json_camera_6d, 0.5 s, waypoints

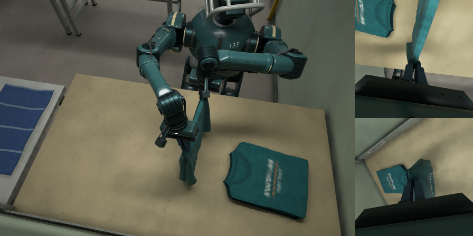R 29 100 812, 24 66 71, -91 -11 40, 6. L 101 -83 911, 4 49 87, -96 -24 17, 7. Base. Camera 1934, 1 -48 -88
{"right": {"position": [0.029, 0.100, 0.812], "rotation": [-0.342, 0.740, -0.580, -0.910, -0.105, 0.402], "gripper": 0.006}, "left": {"position": [0.101, -0.083, 0.911], "rotation": [-0.291, 0.837, -0.463, -0.956, -0.236, 0.174], "gripper": 0.007}, "base": [0.000, 0.000, 0.000]}

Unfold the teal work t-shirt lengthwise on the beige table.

{"right": {"position": [0.029, 0.099, 0.812], "rotation": [-0.342, 0.738, -0.581, -0.909, -0.105, 0.403], "gripper": 0.000}, "left": {"position": [0.101, -0.084, 0.911], "rotation": [-0.292, 0.837, -0.462, -0.956, -0.237, 0.173], "gripper": 0.000}, "base": [0.003, 0.022, 0.000]}
